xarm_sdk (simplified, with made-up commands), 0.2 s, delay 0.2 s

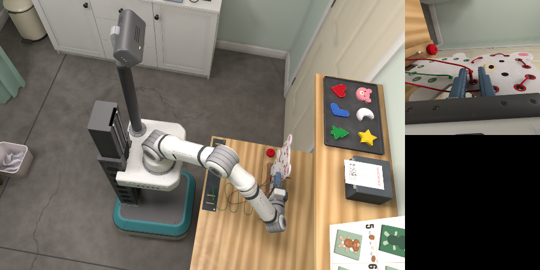R 606 -69 243, 7 98 -18, 2 18 98, 19. Base. Camera 239 -630 1615, 1 47 -89, 99 11 7
arm.set_servo_cartesian([606.4, -68.9, 243.5, 100.3, -0.2, 175.6])
arm.set_gripper_position(150)
base.move(0.0, 0.0, 0.0)

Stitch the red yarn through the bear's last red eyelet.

arm.set_servo_cartesian([605.6, -71.6, 243.7, 100.3, -0.2, 175.6])
base.move(0.1, 0.0, 0.0)
